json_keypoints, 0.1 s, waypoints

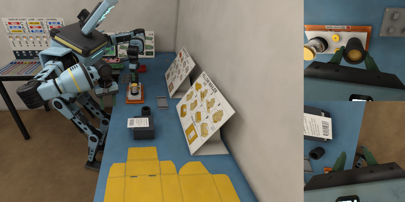R 397 -392 167, -1 0 -100, -79 -61 1, 53. L 402 79 110, 0 0 -100, -5 100 0, 58. Base. Camera 768 -1100 700, -16 82 -55, 98 20 1
{"right": {"points": [397.6, -391.8, 287.3, 425.4, -369.6, 167.1, 368.2, -414.2, 167.5]}, "left": {"points": [401.6, 79.2, 230.0, 399.5, 118.2, 109.9, 403.7, 40.1, 110.0]}, "base": [0.0, 0.0, 0.000]}

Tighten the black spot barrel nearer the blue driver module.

{"right": {"points": [396.3, -393.7, 287.0, 425.0, -370.4, 167.3, 367.8, -415.0, 166.8]}, "left": {"points": [401.7, 79.2, 230.3, 424.6, 107.6, 110.3, 378.6, 50.7, 110.4]}, "base": [-0.2, 0.2, 0.000]}
